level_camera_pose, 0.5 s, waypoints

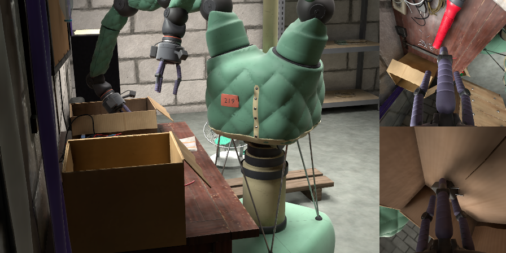R -251 607 2001, 60 74 -30, -66 67 33, 41. L -94 373 1633, -19 94 -29, 52 34 79, 62. Camera 639, -1 29 96, 100 2 0
R437652750560574470434567533041 L477593658481594471552534579062

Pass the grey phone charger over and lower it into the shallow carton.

R437652750560574470434567533060 L477593658481594472552534579062
